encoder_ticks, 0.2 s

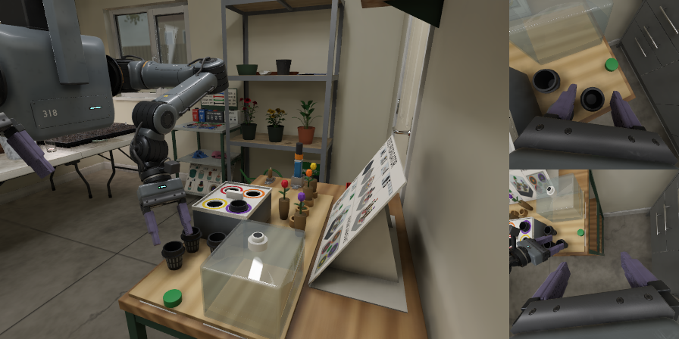R joints 35 94 -12 141 -75 7 -43, 383 -334 286, 44 21 -87, 16 -98 -15, 94. L joints 91 6 -109 103 -54 -33 -33, 468 -108 94, 47 -31 -83, -55 -83 0, 63. Torso joints 551. Base. Camera 850 -554 436, -36 88 -32, 93 38 0
2448,3119,1913,3654,1192,2131,1554,94,3088,2113,811,3218,1436,1677,1674,63,551,0,0,2048

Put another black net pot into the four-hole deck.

2448,3119,1913,3654,1192,2131,1554,94,3070,2107,795,3207,1457,1657,1659,63,551,0,0,2048
